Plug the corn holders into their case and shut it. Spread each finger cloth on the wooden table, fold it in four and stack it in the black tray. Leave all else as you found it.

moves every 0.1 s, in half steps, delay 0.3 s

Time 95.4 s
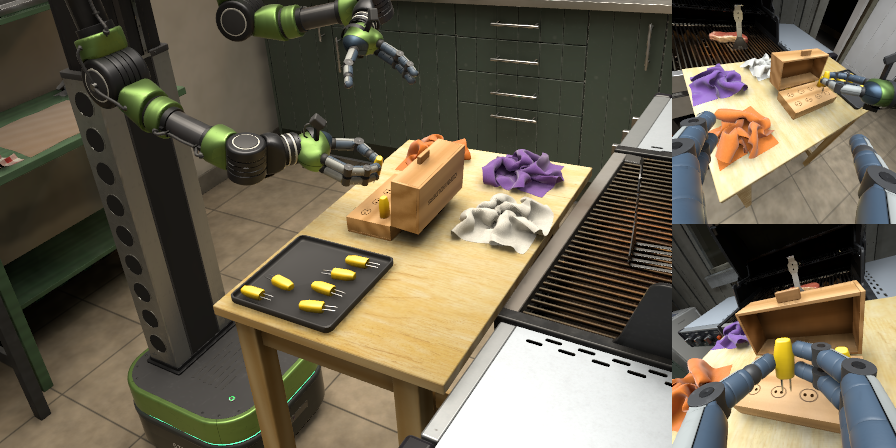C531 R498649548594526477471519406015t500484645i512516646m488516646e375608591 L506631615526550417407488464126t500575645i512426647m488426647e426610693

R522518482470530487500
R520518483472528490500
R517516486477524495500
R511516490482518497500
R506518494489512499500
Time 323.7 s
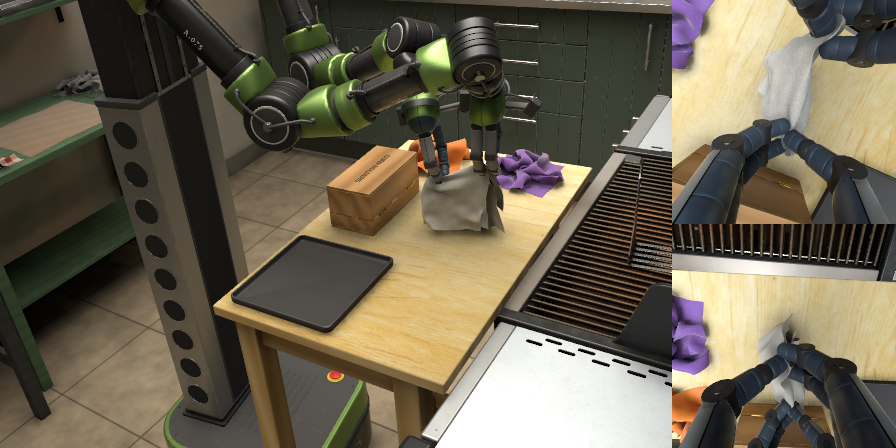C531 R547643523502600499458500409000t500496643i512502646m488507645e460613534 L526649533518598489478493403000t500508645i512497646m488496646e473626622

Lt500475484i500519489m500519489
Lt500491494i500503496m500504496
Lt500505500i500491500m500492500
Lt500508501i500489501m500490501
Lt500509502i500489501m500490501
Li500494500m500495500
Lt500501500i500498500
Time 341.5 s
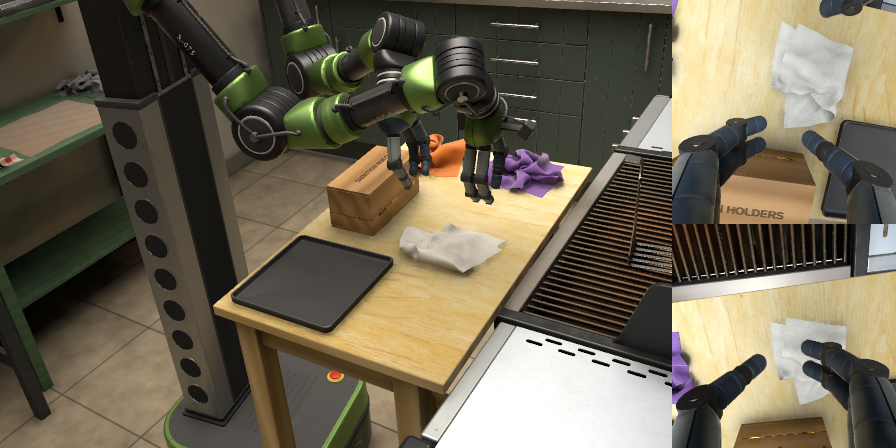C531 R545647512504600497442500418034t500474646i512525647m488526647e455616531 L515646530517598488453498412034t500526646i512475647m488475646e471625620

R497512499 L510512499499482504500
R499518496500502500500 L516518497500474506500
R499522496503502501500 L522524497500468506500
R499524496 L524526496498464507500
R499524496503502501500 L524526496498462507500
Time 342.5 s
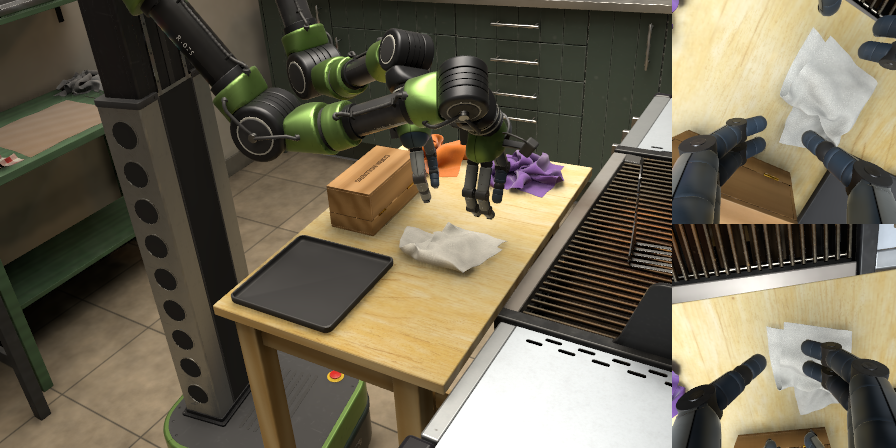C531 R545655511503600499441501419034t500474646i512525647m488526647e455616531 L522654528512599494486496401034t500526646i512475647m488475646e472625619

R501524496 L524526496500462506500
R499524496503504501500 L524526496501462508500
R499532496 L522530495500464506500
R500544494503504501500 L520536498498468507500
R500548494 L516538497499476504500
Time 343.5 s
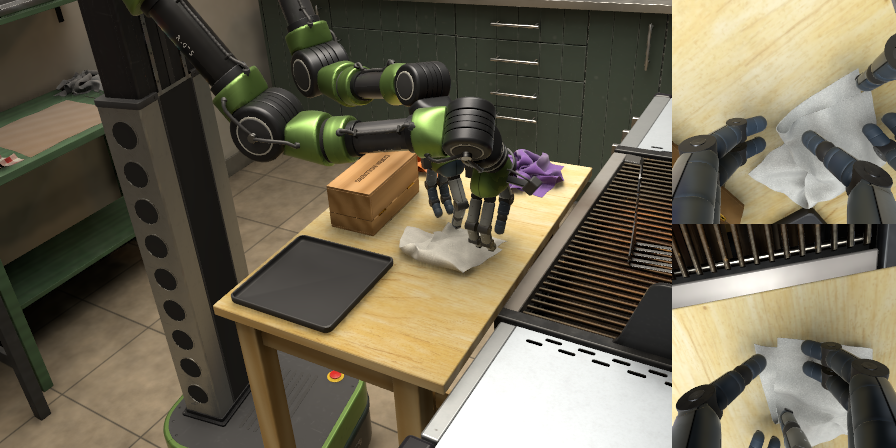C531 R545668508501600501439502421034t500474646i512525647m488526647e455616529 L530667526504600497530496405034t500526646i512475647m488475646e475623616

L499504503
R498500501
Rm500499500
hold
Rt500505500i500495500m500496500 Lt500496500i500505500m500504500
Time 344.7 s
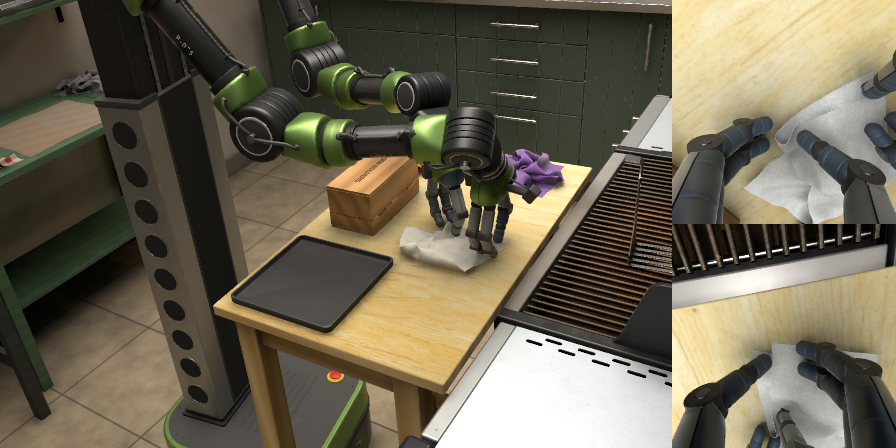C531 R545671508501600501439501421022t500480646i512519647m488520646e455616529 L530671526504600497530496405023t500521646i512481647m488479646e474623617

Rt500506500i500495500m500496500 Lt500495500i500506500m500504500
Rt500506500i500495500m500496500 Lt500495500m500504500
Rt500506500i500495500m500496500 Lt500495500i500505500m500504500
Rt500506500i500495500m500496500 Lt500495500i500506500m500505500
Rt500506499i500494499m500495500 Lt500495500i500506500
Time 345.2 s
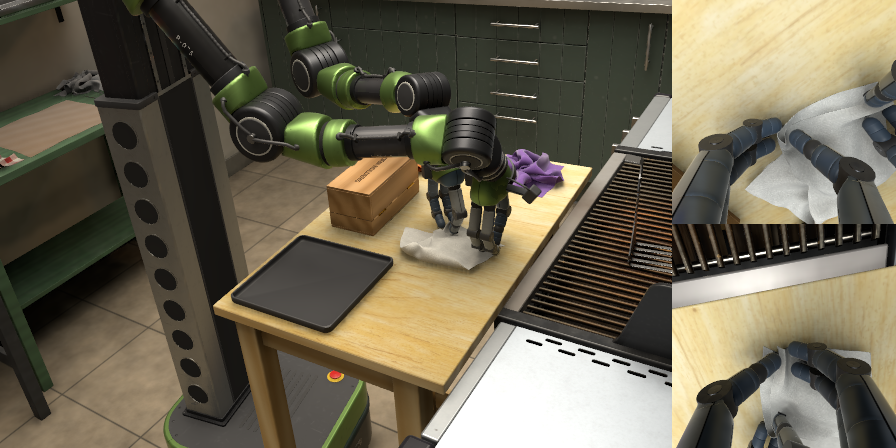C531 R545671508501600501439502421004t500490646i512511647m488513646e455616529 L530671526505600497530496405007t500512646i512491647m488486646e474623617

Rt500505499i500494500m500495500 Lt500494500i500506500m500505500
R499500503t500503499i500494500m500494500 Lt500494499m500505500
Ri500493499m500493499 Lt500498499m500505500
Rt500510495i500492496m500493497 Lm500506499
Rt500524487i500483491m500484492 Lm500507499
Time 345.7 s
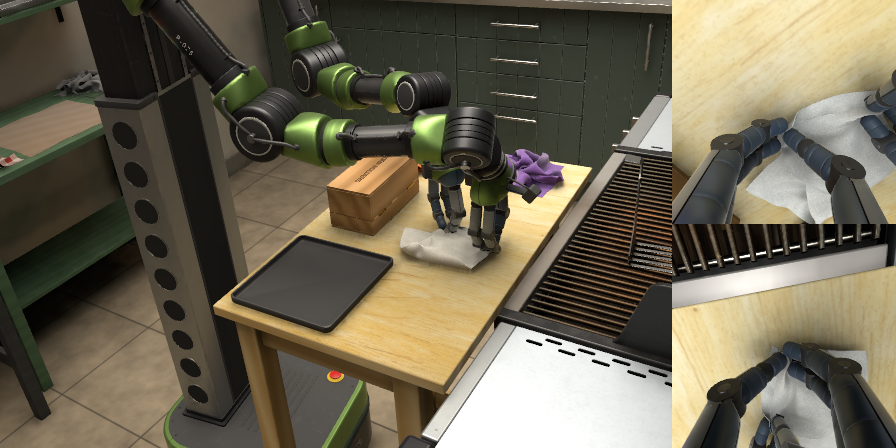C531 R545671508501600501439502421000t500494647i512507648m488510647e455616529 L530671526505600497530496405000t500508647i512495648m488491647e474623617

Rt500534477i500475484m500475486 Lt500496498i500504498m500502499
Rt500536475i500472483m500473485 Lt500484492i500513493m500510495
Rt500534475i500473483m500474485 Lt500472483i500522487m500519489
Lt500465476i500529482m500526484
Li500528483
Rt500533476 Li500527483
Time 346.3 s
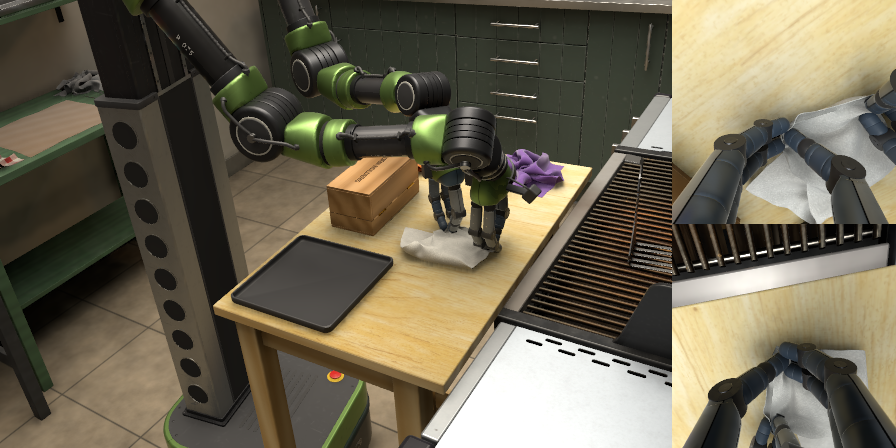C531 R545671508501600501439502421000t500497646i512504647m488506646e455616529 L530671526505600497530496405000t500507646i512498647m488495646e474623617

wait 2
R497490499498502501500 L493490498500504500500
R494482496497504499500 L487480494499510498500
R492472494 L484466489499516496500
R487468492497504499500 L481458487499520496500
R487464492497504499500 L479454488499520496500
R485464492497506499500 L479454486497522497500
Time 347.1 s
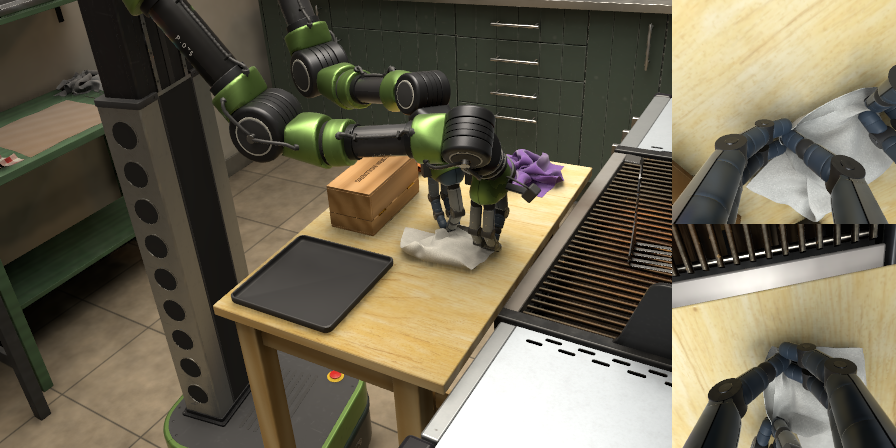C531 R545670508501600501438501422000t500497646i512504647m488506646e455616530 L529670526505600497528496404000t500506645i512499647m488496646e474623617

R486460490497506497500 L479452486497522497500
R486454490497506497500 L479452486496522495500
R484448489497506497500 L479452488498520494500
R482444489497506497500 L477450489497520497500
R482442491498506494500 L478448490497518497500
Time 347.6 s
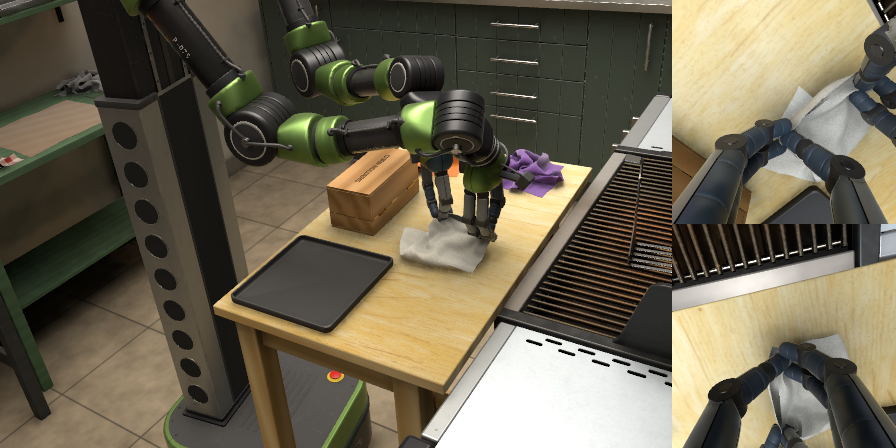C531 R543663506502600499435501424000t500497646i512504647m488506646e452618530 L526661522507600494514493401000t500506645i512499647m488496646e474623615

R483442493498506494500 L480446492497516497500
R484440495499504492500 L481444494494514496500
R486438496499504492500 L481442494494514496500
R485434499499504490500 L480436496494512496500
R485432501501504489500 L480430496492512496500
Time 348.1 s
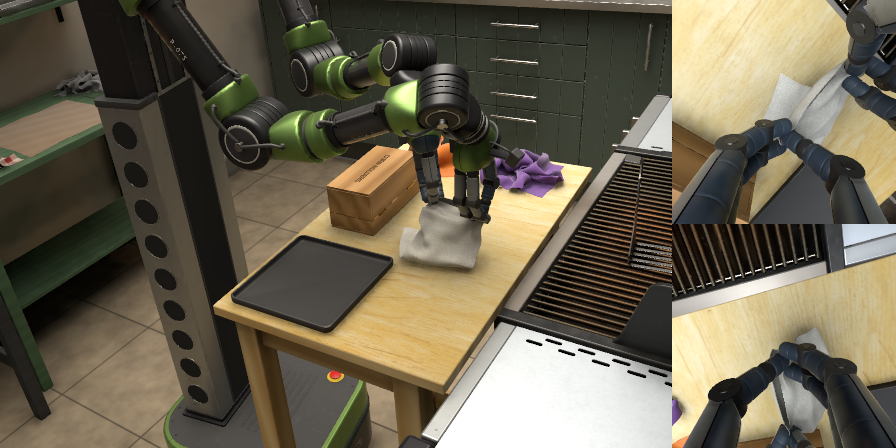C531 R539652503506600497432502427000t500497646i512504647m488506646e449619530 L522651519509599491500491400000t500506645i512499647m488496646e474622614

R484426501500502487500 L478424497492512494500
R482422502502502487500 L476418497492512494500
R482418502501502485500 L474416498492512494500
R482418502501504485500 L474414498490512495500
R484418501501504485500 L475412495490512495500t500468478
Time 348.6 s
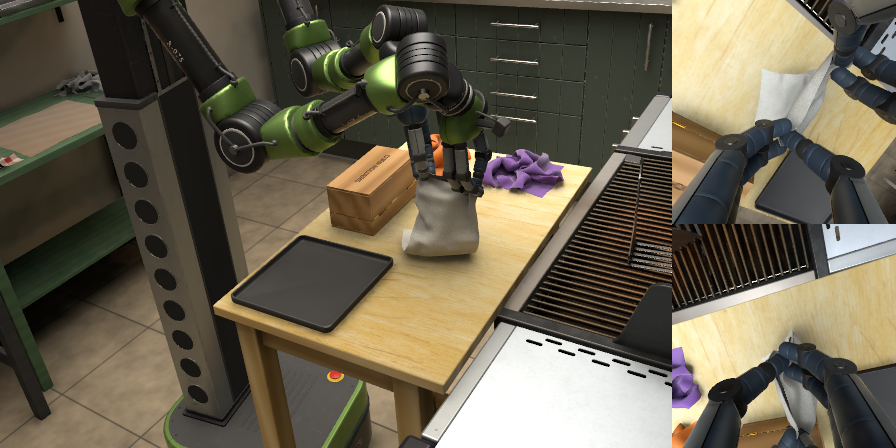C531 R537639503513599497431507428000t500497646i512504647m488506646e448620529 L518637518512598485490486401000t500506645i512499647m488497646e474621612

R484420501502504487500 L476416497490512495500
R486430502502502487500 L479428499492510496500
R490444503501502489500 L483442499492508496500
R494464502 L487462500
L492480501
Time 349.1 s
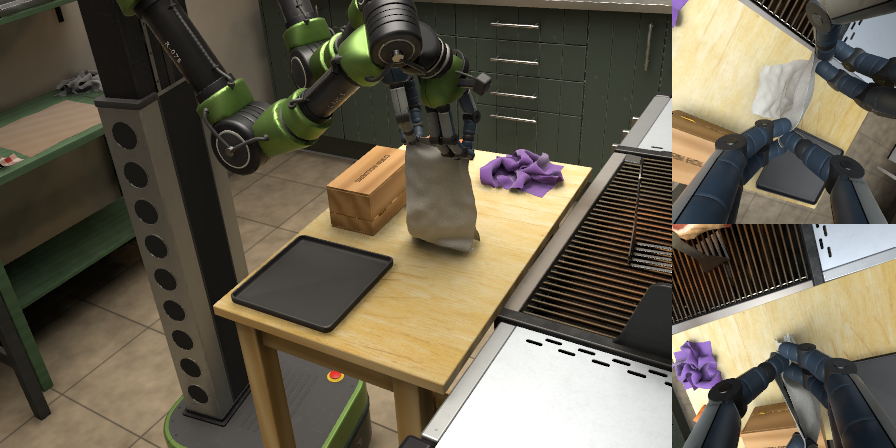C531 R533621502524597498430515430000t500497646i512504647m488506646e447620527 L513618516515596476480479404000t500505645i512499647m488497646e475619608

Lm500523486
R501498502
hold
hold
hold
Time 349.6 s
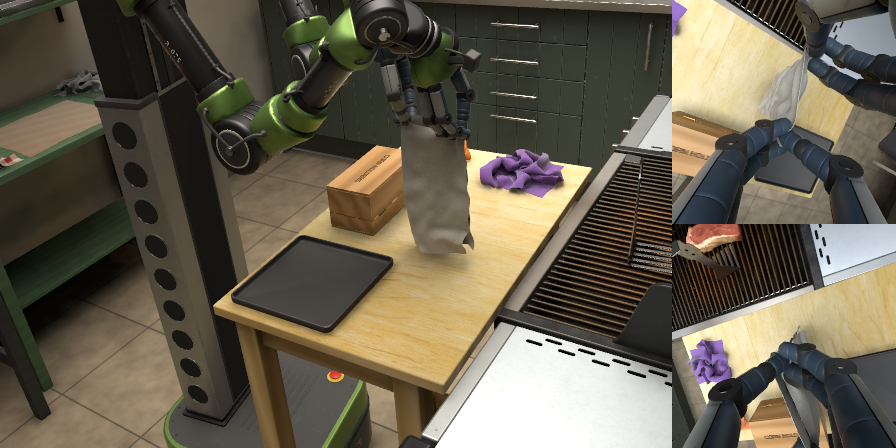C531 R532615502527596498431518430000t500497646i512503647m488506646e447619526 L512612515516595473478477405000t500504644i512499647m488497646e475618606

hold
hold
hold
hold
hold
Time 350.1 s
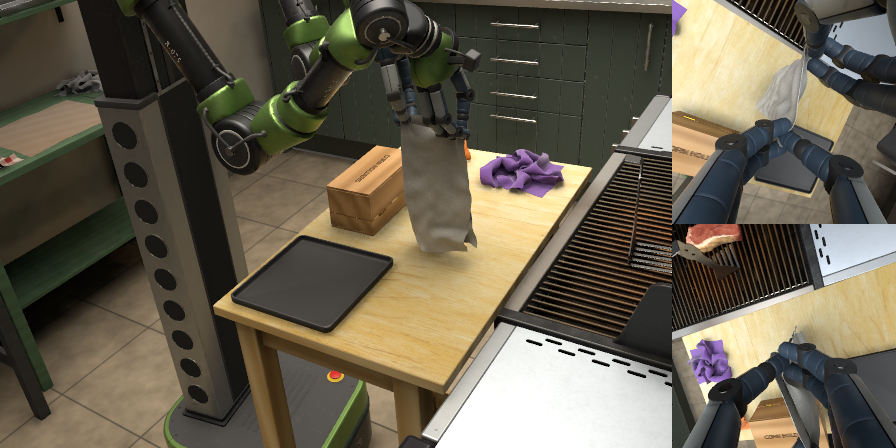C531 R532615502527596498431518430000t500497646i512503647m488506646e447619526 L512612515516595473477477405000t500504644i512499647m488497646e475618606

hold
hold
hold
hold
hold
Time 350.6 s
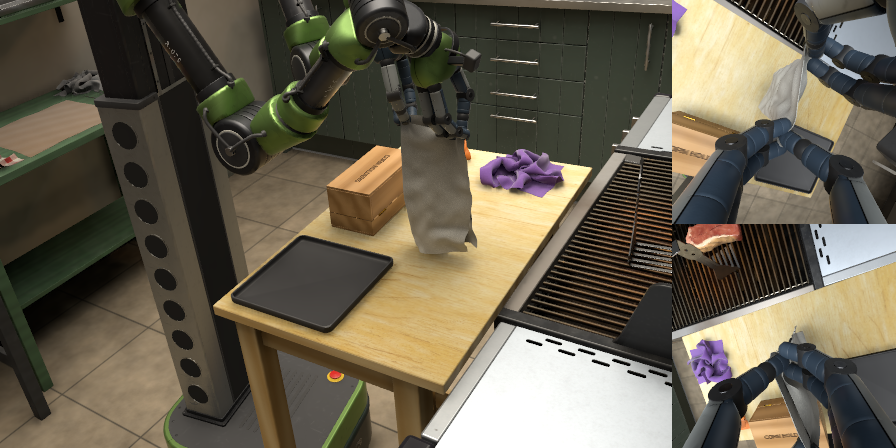C531 R532615502527596498431518430000t500497646i512503647m488506646e447619526 L512612515516595473477477405000t500504644i512499647m488497646e475618606

hold
hold
hold
hold
hold
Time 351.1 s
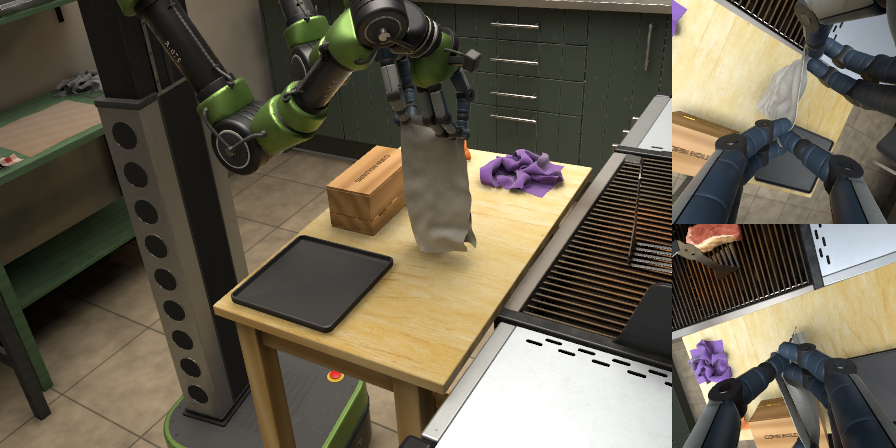C531 R532615502527596498431518430000t500497646i512503647m488506646e447619526 L512612515516595473477477405000t500504644i512499647m488497646e475618606

hold
hold
hold
R501492504 L497492503
R501478504e502480499 L497478503e503480497
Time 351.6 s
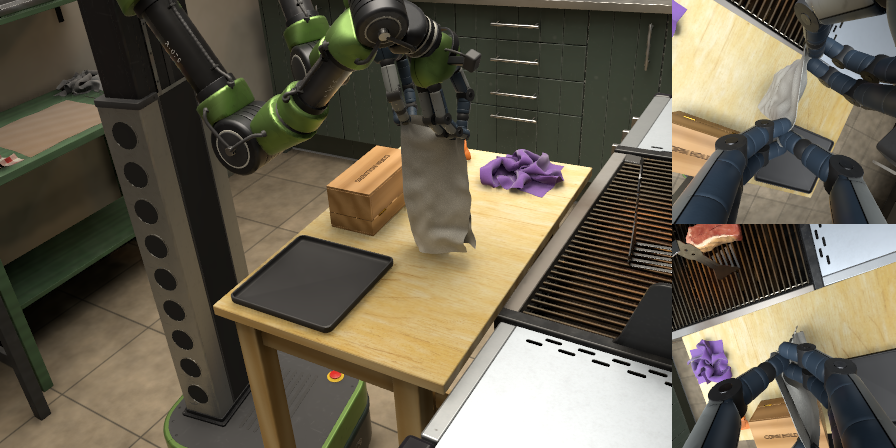C531 R532615502527596498431518430000t500497646i512503647m488506646e447619526 L512612515516595473477477405000t500504644i512499647m488497646e475618606

R501462502e502462499 L497462503e501462497
R503450501e502448499 L497450503e502448499
R501452502e500448500 L496450506e501448502
R501462504e500460500 L496462506e502460499
hold
hold
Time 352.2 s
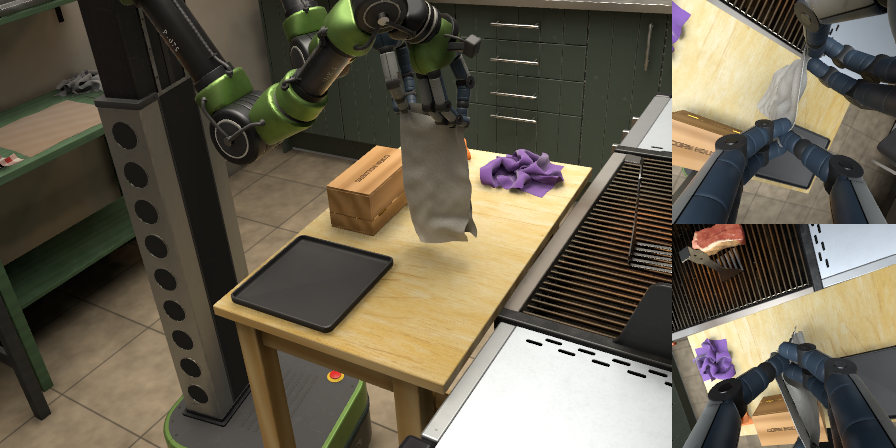C531 R532609502527596498431518430000t500497646i512503647m488506646e447615526 L512606515516595473477477405000t500504644i512499647m488497646e475613606

L499498503
hold
hold
hold
hold
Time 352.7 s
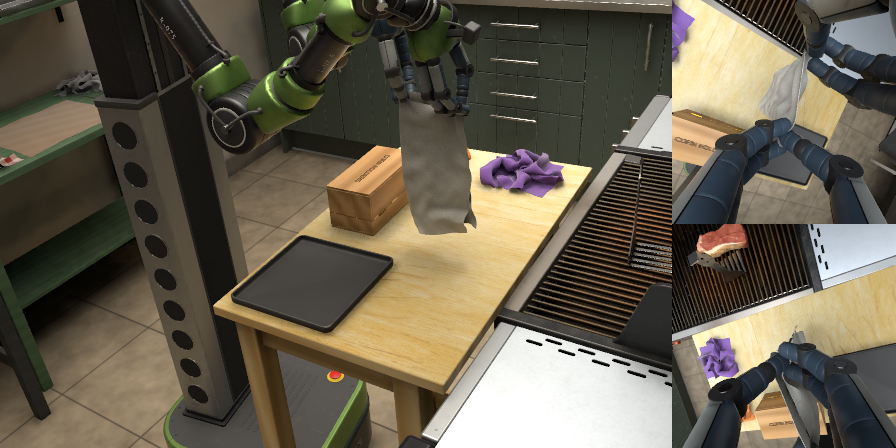C531 R532606502527596498431518430000t500497646i512503647m488506646e447610526 L512603516516595474478477405000t500504644i512499647m488497646e475608606

hold
L497498503 B498499500
B490496500
B478491500
R492496502 B465485500
B454480500
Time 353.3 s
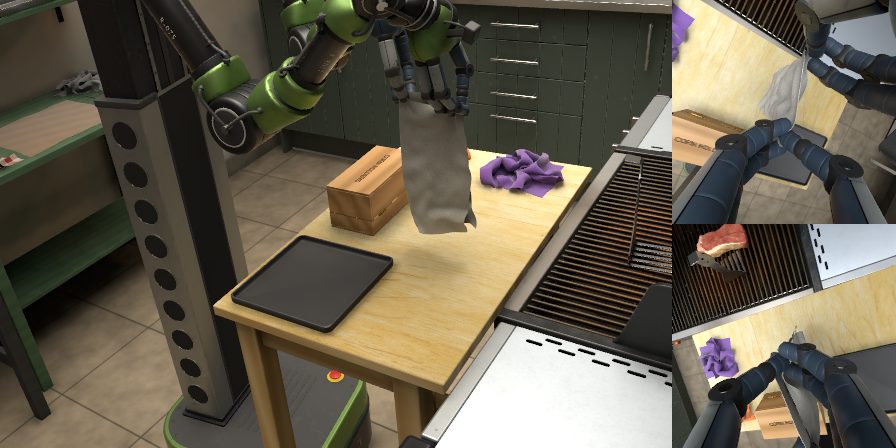C531 R531606503527596498431518430000t500497646i512503647m488506646e447610526 L512603516516595473477477405000t500504644i512499647m488497646e475608606

B448478500
B447478500
B451479500
B459482501
B471487501
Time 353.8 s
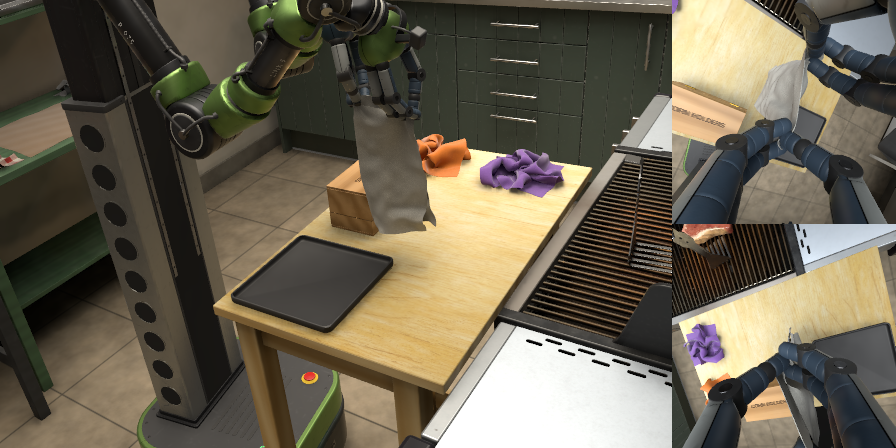C531 R506605504527596498431518430000t500497646i512503647m488506646e419610527 L486602517516595473477477405000t500503644i512499647m488497645e447609607

B484493500
hold
hold
hold
hold
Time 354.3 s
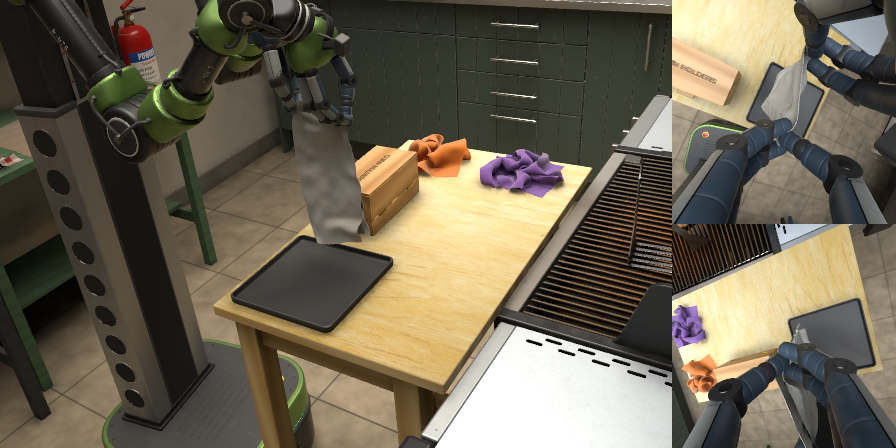C531 R488605504528596498431518430000t500497646i512503647m488506646e405610527 L468602517516595474478478405000t500503644i512499647m488497645e433608608

hold
hold
hold
hold
hold
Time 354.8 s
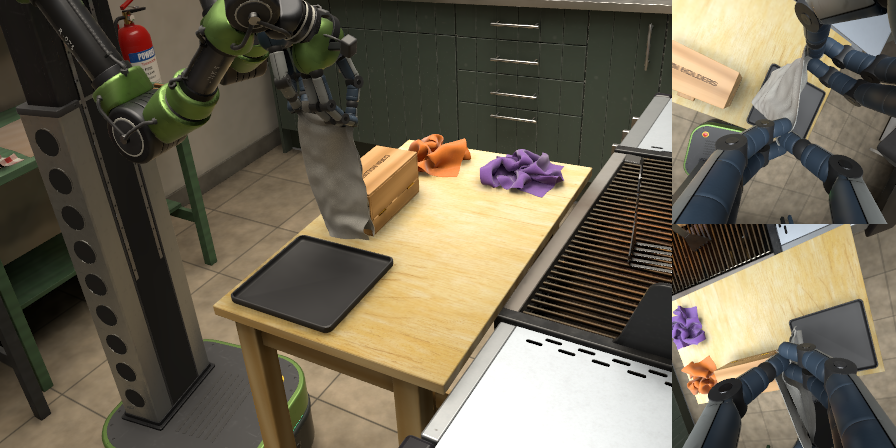C531 R490606504527596498431518430000t500497646i512503647m488506646e405610527 L470603517516595474478477405000t500503644i512499647m488497645e433608608

hold
hold
Lt500472480
hold
R497498503 L498498501
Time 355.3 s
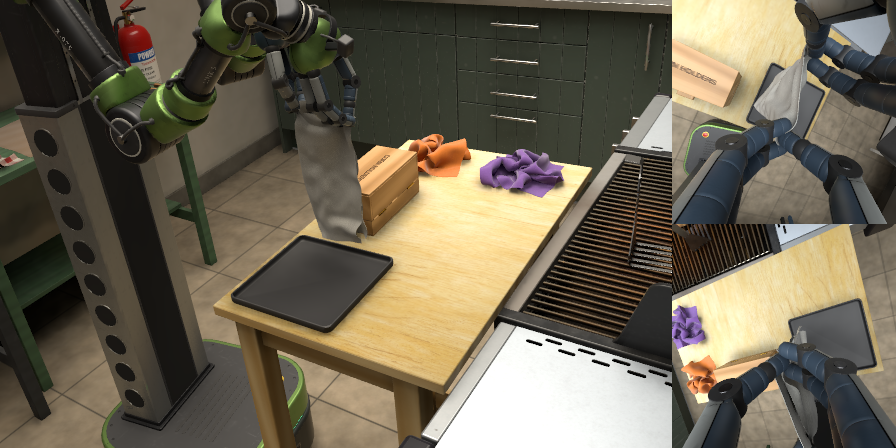C531 R489606504527596498431518430000t500497646i512503647m488506646e405610527 L469603517516595474478477405000t500503644i512499647m488498645e433608608

hold
R501500502
Lt500474482
hold
Lm500518489
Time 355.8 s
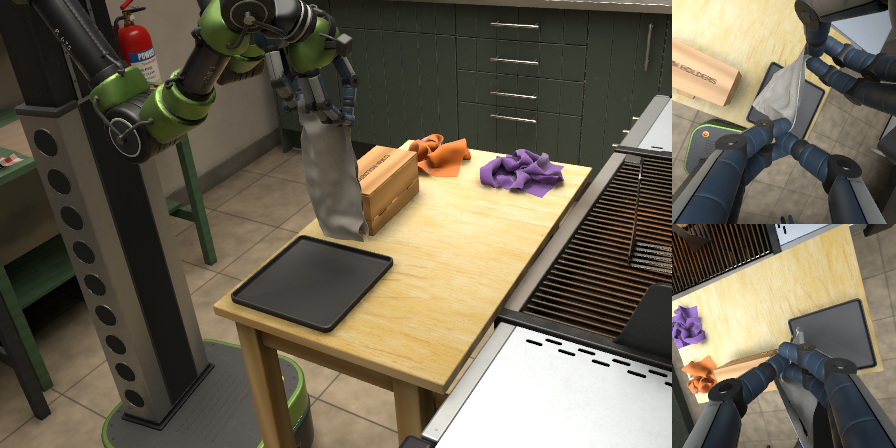C531 R489605504527596498431518430000t500497646i512503647m488506646e404610528 L469603517516595474478477405000t500501642i512499647m488501644e433608607

Lt500476483
hold
L497498503
hold
hold
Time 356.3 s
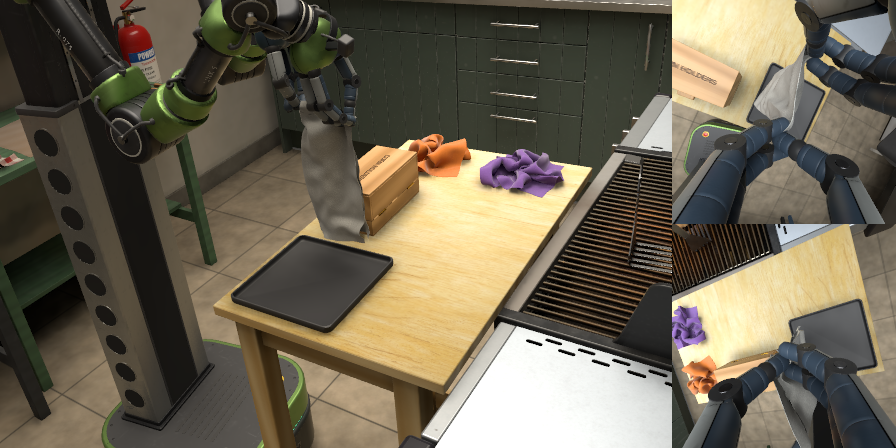C531 R489606504527596498431518430000t500497646i512503647m488506646e404610527 L469603517516595474478477405000t500497641i512497648m488502643e433608607

hold
hold
hold
hold
hold
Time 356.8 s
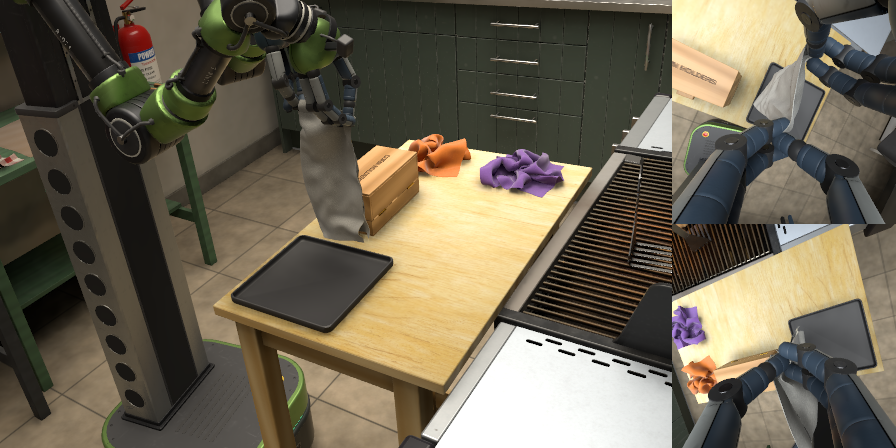C531 R489606504527596498431518430000t500497646i512503647m488506646e404610527 L469603517516595474478477405000t500497641i512498648m488502643e433608608

hold
hold
R496510508 L498506507
R496522512 L497514509
R494536515 L494522515
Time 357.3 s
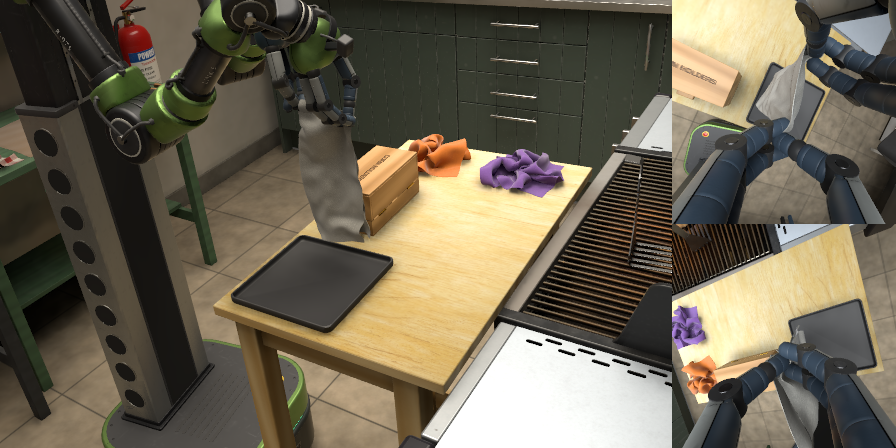C531 R489606504527596498431518430000t500497646i512503647m488506646e404610527 L469603517516595474478477405000t500497641i512498648m488502643e433608608

R494542515 L492528515
R492544509 L492534509
R490544501 L490538503
R489542493500500500500 L488542496499502503500
R487542487501500502500 L486540488
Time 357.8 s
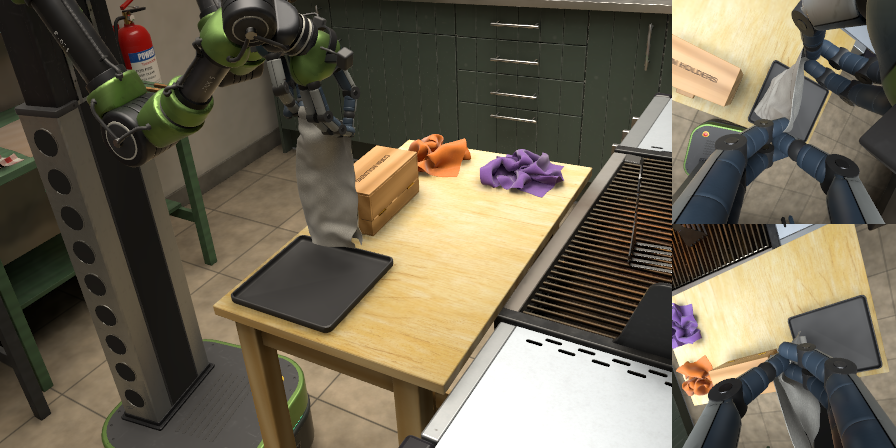C531 R488611505527596498431518430000t500497646i512503647m488506646e402612530 L469607518516595474478477405000t500497641i512498648m488502643e431610610

R486538482 L484540482499500504500
R484536476501500504500 L482538478499500504500
R481536473501498504500 L481538475497500505500
R477538468 L477540470497500505500
R474540466501498504500 L474542466497500505500
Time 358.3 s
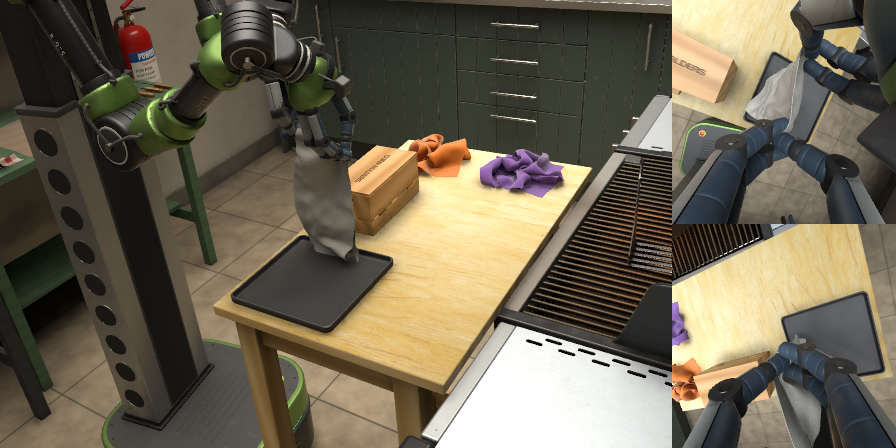C531 R486620503526596498430518430000t500497646i512503647m488506646e397615531 L466616516514595473478477405000t500497641i512498648m488502643e429612613

R474540464499498504500 L473542463497502505500
R473540463499498504500 L473542463497502505500
R473540463499498504500 L473542463496502506500
R473540463 L472542465496500506500
R473540463501498504500 L474542464496500506500
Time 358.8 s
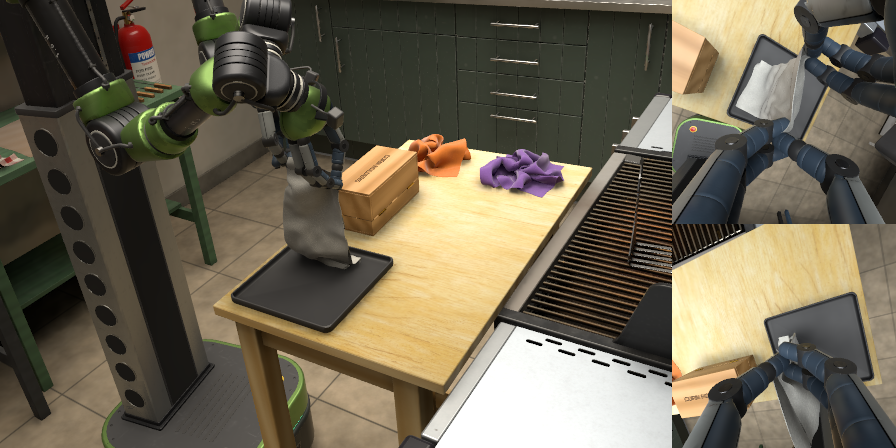C531 R481630495523597500431516429000t500497646i512503647m488506646e393616530 L461625508510596472478475406000t500497641i512498648m488502643e427612612

R472540461502498506500 L471542463497500505500
R472538461 L470540461497502505500
R472534461500500506500 L473538463498502507500
R473532463499498504500 L474534464496500508500
R474530464499498504500 L474530466496500506500
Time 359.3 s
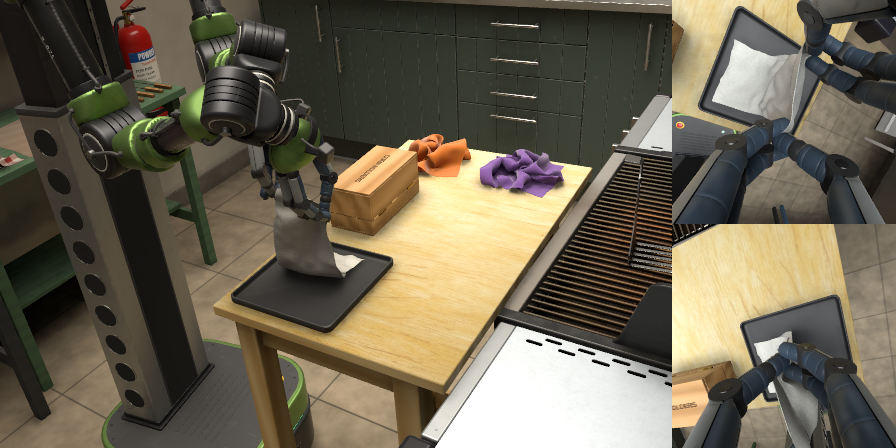C531 R476638487520598501432515429000t500497646i512503647m488506646e391616528 L456634500506595470479472406000t500497641i512498648m488502643e426612610

R475528468501498504500 L475530468496500506500
R477526470 L477528470
R481522473501500504500 L481524473497502505500
R486514482 L486516482
R493506492499500503500
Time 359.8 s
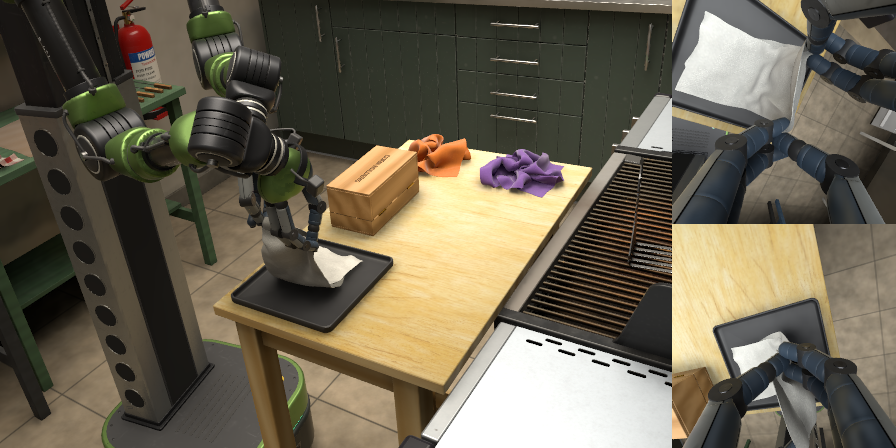C531 R470645479517598502432513428000t500497646i512503647m488506646e390615525 L451641492501595469480470407000t500497641i512498648m488502643e425610607

hold
hold
hold
hold
hold
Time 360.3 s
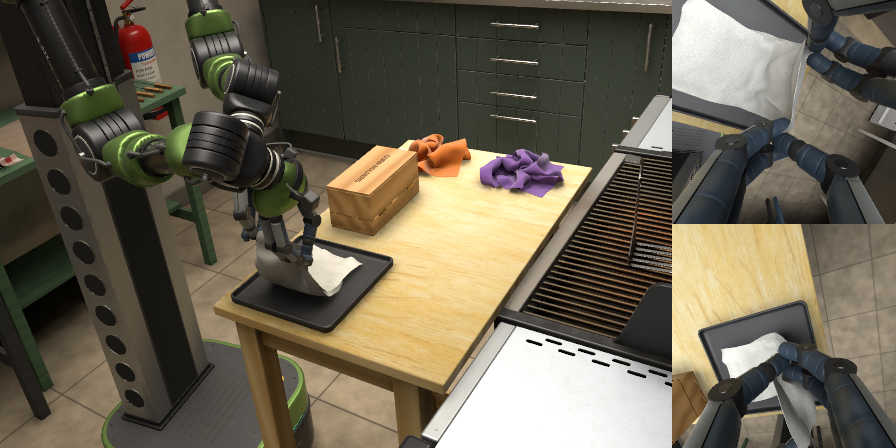C531 R468647475516599502432512428000t500497646i512503647m488506646e390615523 L448644489499595468479468407000t500497641i512498648m488502643e425609605

hold
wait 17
R504500513 L505500515
R511502526 L511502528
R517502539 L519504540502500499500
R521504546501500502500 L524504547
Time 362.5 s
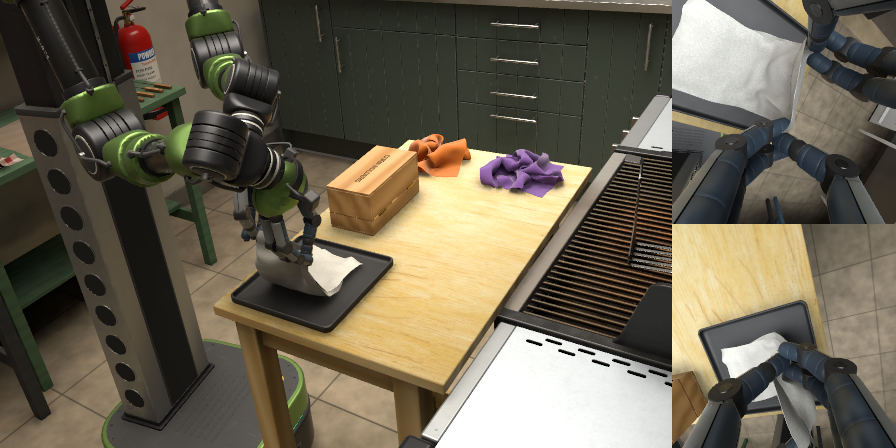C531 R468647476516599502432512428000t500497646i512503647m488506646e390615524 L449644489500595468479468407000t500497641i512498648m488502643e425609605

R524504547 L527506550
R524506549499500503500 L526510553503502501500
R524510549499500503500 L525512551
R524514549 L525516551504502501500
R521514544501500502500 L524518547504502499500
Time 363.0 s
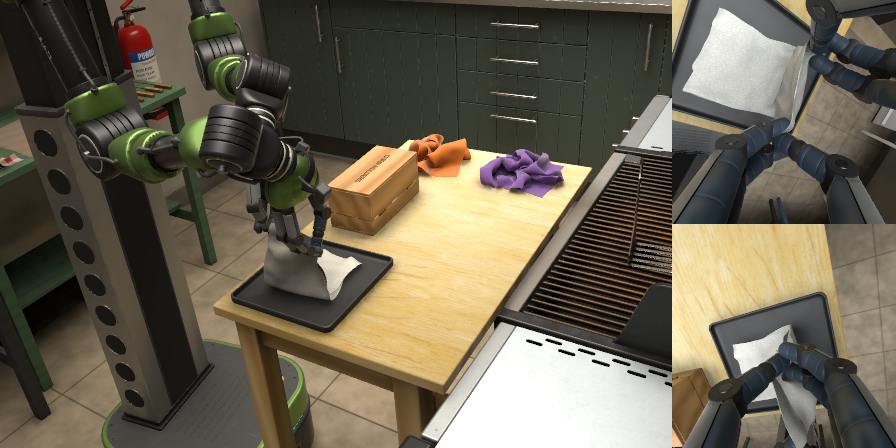C531 R472649483515599502432512428000t500497645i512503647m488506646e390616526 L453645497500595469479469407000t500497641i512498648m488502643e425611610

R517514539501500502500 L521522546504504499500
R514514535499502504500 L521522544504504499500
R513516534 L520524542504504501500
R516522535499502504500 L519526540504504501500
R516526537 L519528538504504499500
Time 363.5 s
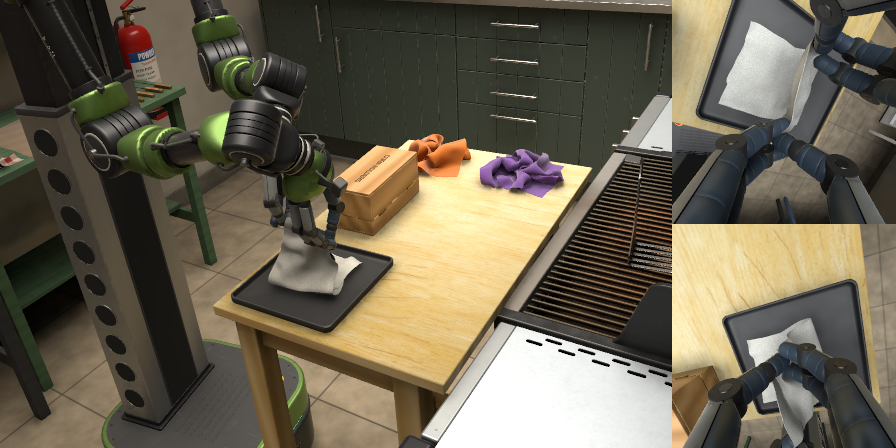C531 R477652492513599502432510428000t500497645i512503647m488506646e391616530 L458649506499596471477471407000t500497641i512498648m488502643e426614616

R514530535501500504500 L516532537504502499500
R513530532501500504500 L515534533506502498500
R508528525 L514532529
R507526521501500502500 L513530525504502499500
R506524519501500502500 L510530524
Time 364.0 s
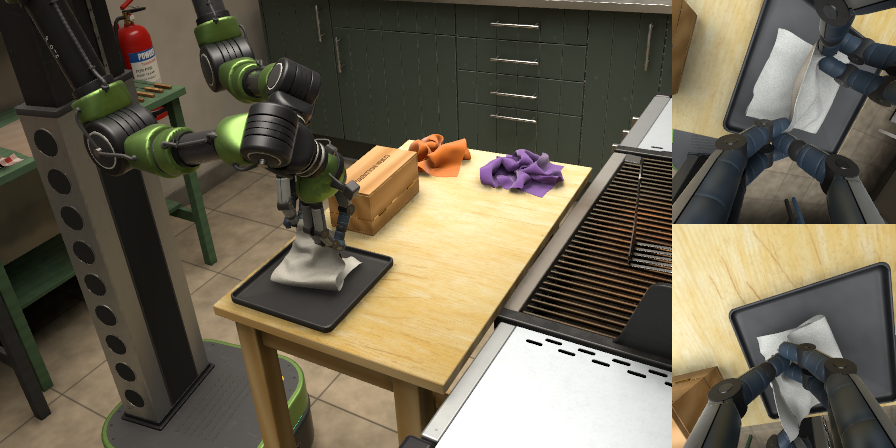C531 R480657499510600502431508429000t500497645i512503647m488506646e392617533 L462655514499596474475474407000t500497641i512498648m488502643e426616620

R508524518501500502500 L509530522502502499500
R506524517 L507530521
R505524515 L508528518502500499500
R504522511 L504526513
R501522508 L502522508
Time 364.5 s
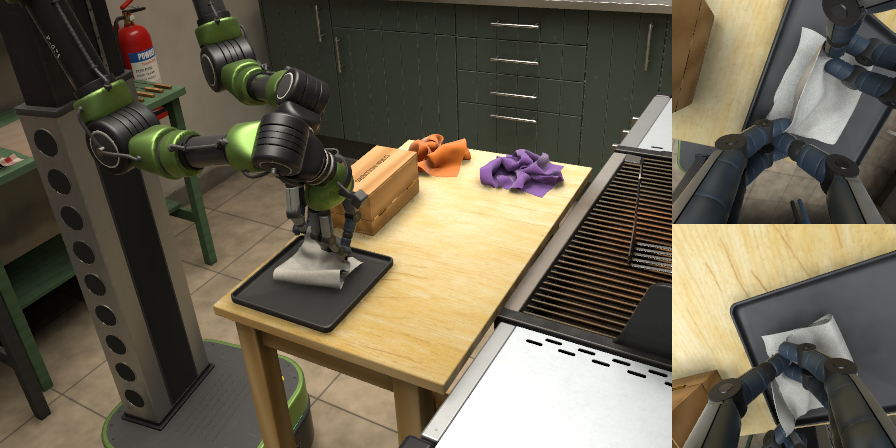C531 R482663502508600503430507429000t500497645i512504647m488506646e392617534 L465662519499597476474477406000t500497641i512498648m488502643e426617623

R499518503 L499520503
R496516499 L496516499
L495510497
hold
R498500501
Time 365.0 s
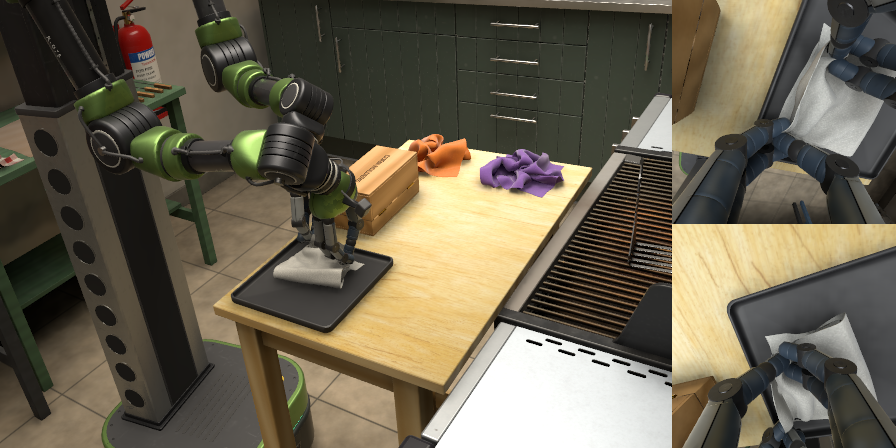C531 R483668504508600503430507429000t500497645i512504647m488506646e392617535 L466668521499597477474478406000t500497641i512498648m488502643e426618624

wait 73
Rt500532477i500474484m500475486 Lt500479485i500527483m500516490
Rt500520486i500485490m500485491 L499498503t500490492i500516489m500507495
R499498503t500498497i500504498m500502498 Lt500510502i500496497m500489502
Rt500483500i500515500m500513500 L499498503t500523505i500484499m500479504
Rt500481501i500517501m500514501 Lt500526507i500481500m500480504
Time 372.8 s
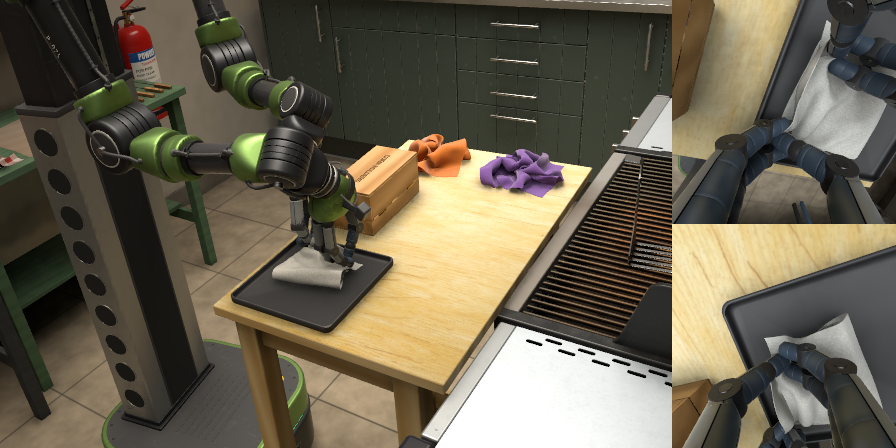C531 R482668504508600503430507429000t500497645i512504647m488506646e392617535 L465668520499597477474477406000t500497641i512498648m488502643e426617624

Rt500483502i500515501m500512502 Lt500529507i500480501
Rt500494500i500506500m500505501 Lt500511502i500491500
Rt500499500 Lt500501500
Rt500501500i500499500 Lt500496500
Rt500501500 Li500498501
